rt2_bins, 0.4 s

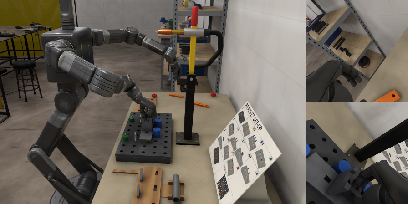R 414 -144 61, 1 -18 -98, 100 5 0, 5, tips 15 35 124, 23 56 125, 7 55 125, -10 43 56, -22 42 51. L 573 470 103, 0 2 -100, -38 -92 -2, 36, tips 15 -21 124, 24 -72 126, 6 -72 125, -10 -40 66, -21 -39 60. Base. Camera 519 -1345 670, -6 92 -39, 100 7 0

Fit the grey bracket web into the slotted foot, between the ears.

0 128 129 127 128 128 128 237 128 114 132 129 134 130 129 137 132 128 128 128 128 128 128 128 128 128 128 128 128 160 128 128 128 128 128 128 128 128 128 128 128 128 128 128 128 128 128 128
